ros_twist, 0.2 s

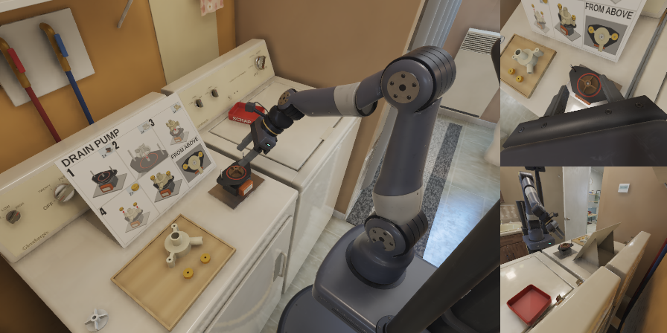R 524 54 152, 44 48 -76, 74 -67 1, 62. Camera 42 553 757, 49 -54 -69, -75 -67 0

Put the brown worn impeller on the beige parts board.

twist: {linear: {x: 0.005, y: -0.018, z: -0.020}, angular: {x: -0.01, y: 0.01, z: -0.03}}
gripper: {position: 0.062}
